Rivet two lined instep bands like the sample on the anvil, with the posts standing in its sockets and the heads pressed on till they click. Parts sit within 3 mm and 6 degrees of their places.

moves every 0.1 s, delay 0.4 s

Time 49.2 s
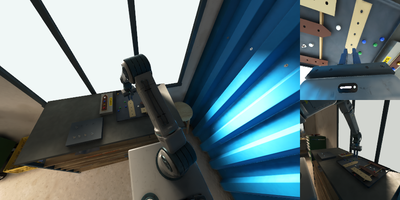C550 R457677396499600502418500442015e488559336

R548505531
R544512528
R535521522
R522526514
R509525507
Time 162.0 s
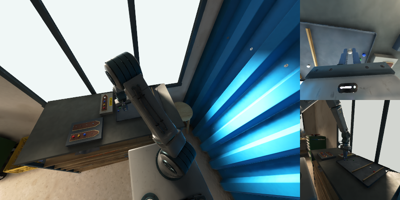C550 R446677364500600500410500456015e477550317

R458500465
R458500465
R458500466499501501500
R458500466
R459501466
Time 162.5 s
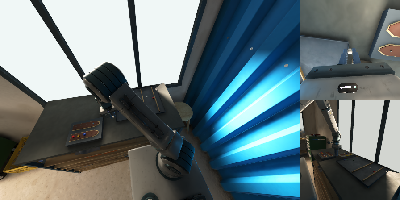C550 R425677346500600500410500456015e466552305

R461503467500500500500
R466506471
R474508479
R483510487
R492509494
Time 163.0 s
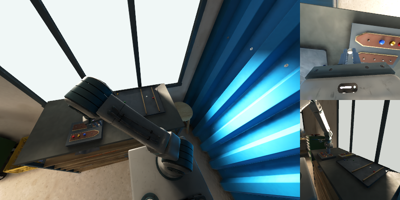C550 R403677328500600499410499457015e457557294

R498506498
R500503500
R501501500
hold
hold
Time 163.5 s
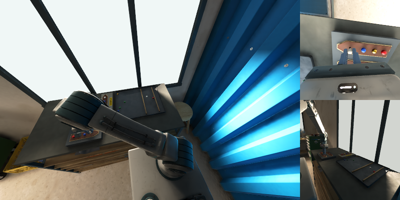C550 R391681318500600499410500457015e451564289

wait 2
R500503500
R500506500
R500508500
R500509500
R500511500
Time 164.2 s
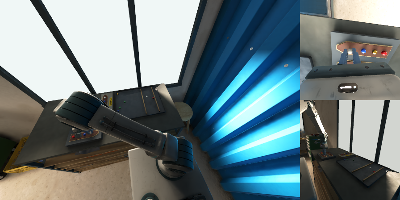C550 R392682318500600499410500457015e451564289

R500513500
hold
hold
R501505500
R501501500
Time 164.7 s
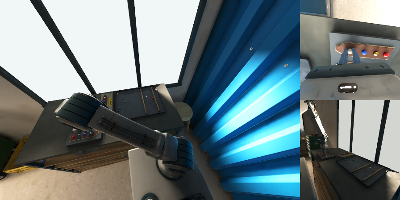C550 R391684318500600499410499457015e449566289

hold
hold
R501501500500500499510
R501501500500500499508
R500500500
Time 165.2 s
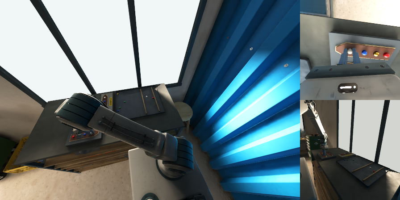C550 R391685318500600499410499457015e449566289

hold
hold
R501494500
R502487502
R510482508500497501500
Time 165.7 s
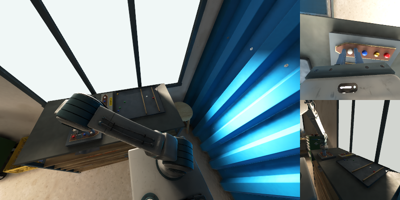C550 R391685318500600499410500457025e449567289

R520481516501494501503
R531486526501490500500
R539491532501487500500e520482518
R543496535500486500500e521484522
R543498535500486500500
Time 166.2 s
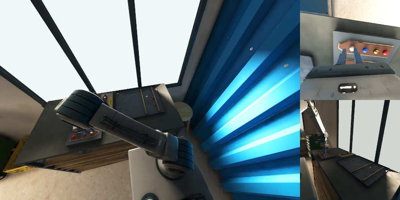C550 R393681319500600499410500456023e452563289

R543500535501486500500
R543501535501485501500
R543500534501485501500
R543500534501485500500
R542500535501486500500
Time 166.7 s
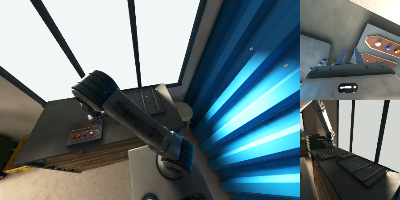C550 R412676335499600500422500438026e462554299

R543500535500486501500
R544500535500485501500
R543499535500485501500
R543499535501486500500
R543500535501486500500
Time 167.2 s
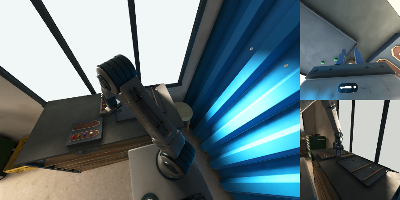C550 R436677355498600502443500418026e475550313

R543500535500486501500
R543500535500486501500
R544500535500485501500
R543500535501485501500
R543500535501486501500
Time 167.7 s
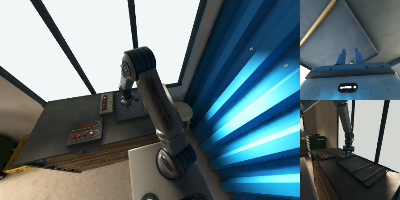C550 R455676371496600501464500407026e491549326

R543500535500486500500
R543500534500485500500
R543502534500485501500e530513517
R542505534500486501500
R540511533500486501500
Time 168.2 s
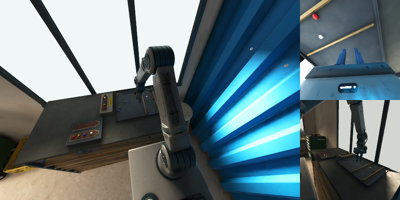C550 R480676391494600500491500400026e509552338

R533520527500488501500
R524526519501492501500
R512526510501496500500
R503522504
R500517500
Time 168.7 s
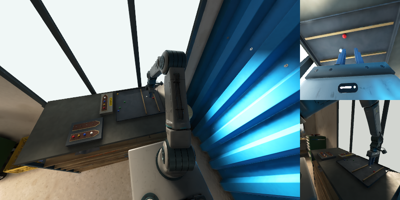C550 R501680409492600498517499402026e524560347

R500512500500500500500
R500508500
R500504500
R500502500
hold
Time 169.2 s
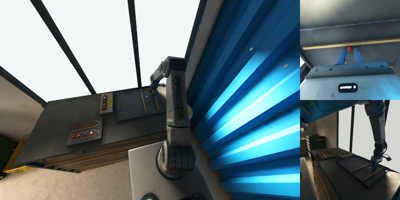C550 R505691412492600498523500403026e529570354

hold
R500500500500500500474
hold
hold
hold
hold
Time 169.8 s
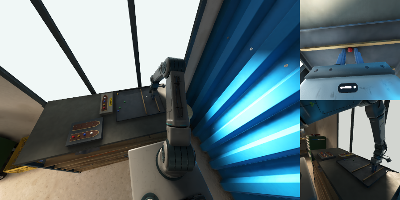C550 R505693412492600498523500403026e528571355

hold
R500493499
R499485499
R494474496
R486469492
R472469485
R460474479
R451484475
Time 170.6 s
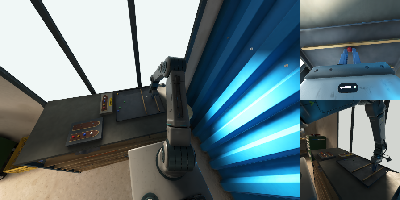C550 R505690412492600498523500403015e529569354

R449494473
R449500472
R449500472
R449500473
R449500473
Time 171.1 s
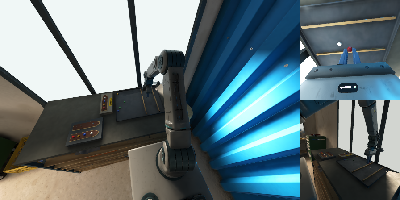C550 R490677404492600498523500403015e521558346

R449500473
R449499472
R449500473
R449500473
R449500473e466504484
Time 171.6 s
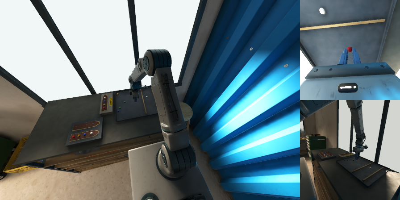C550 R464677390492600498523500403015e505556341

R449500472e466505483
R449500472500501500500e468507484
R448500472
R448500473
R449500473
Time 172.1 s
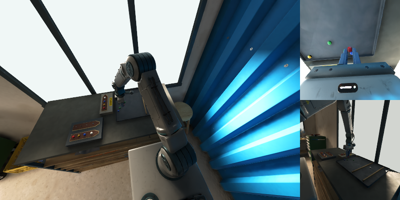C550 R440677377492600498523500403015e489557334

R449499473
R449500472
R449500472
R449500472
R449500473
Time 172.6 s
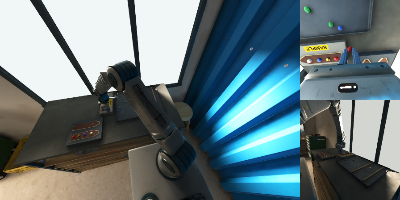C550 R414677362493600498522500402015e473562326

R449500473
R450500473
R450500473
R453503475
R459506478
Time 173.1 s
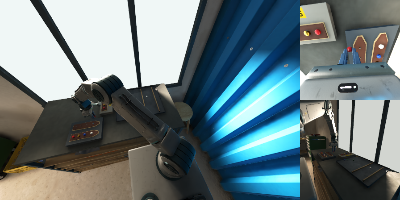C550 R385677346493600498522500402015e458572317

R469509484
R479509489
R490509495
R496506498
R500503500
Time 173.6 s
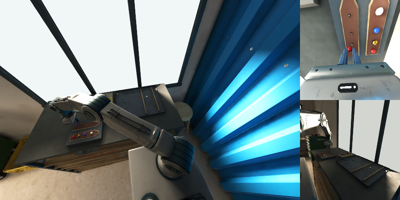C550 R361678333493600498522500402015e445592308

hold
hold
hold
R500502501
R500505501
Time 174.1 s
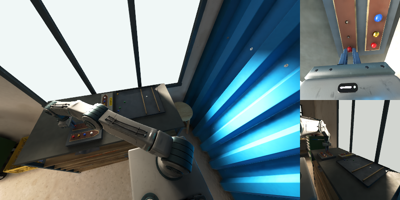C550 R355682330492600498522500402015e441602305

R500509500
R500510499
R500512499
R500515500
hold
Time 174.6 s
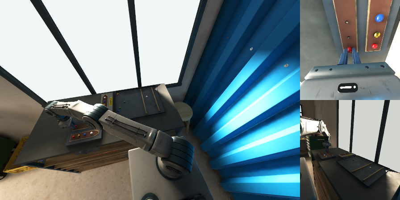C550 R355683330492600498522500402015e441602306

hold
R501506501
R501502501
R501501501
hold
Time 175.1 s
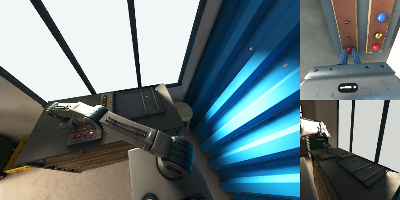C550 R354685330492600498522500402015e440605306

R501501500
hold
R501501500500500500510
R501501500500500500509
hold
hold
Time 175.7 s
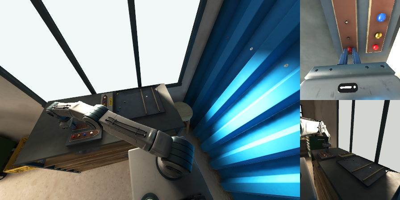C550 R355685330492600498522500402015e441604306

hold
hold
R500498500
R500492500
R501486501
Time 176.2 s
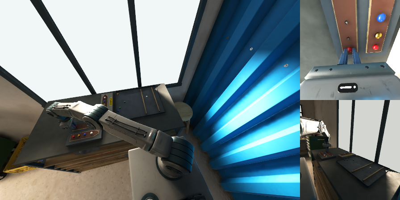C550 R355685330492600498522500402020e441603306

R507482511500501501500
R515481523499502502503
R523486536499503503500
R529492545499503504500
R532497549499503504500
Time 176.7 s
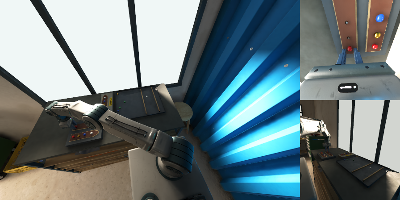C550 R355683330492600498522500402024e441601306

R532498550499504505500
R531499547500504505500
R531499547500503505500
R531500548499503504500
R532500549499504504500
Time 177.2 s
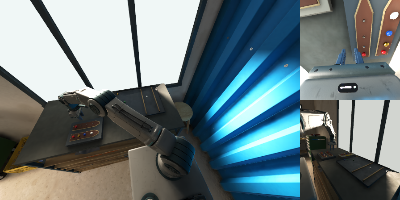C550 R367677348487599497517500402027e450588317

R531500549500504505500
R531500548500503505500
R532500549500503505500
R532501549500504505500
R532499549500504505500
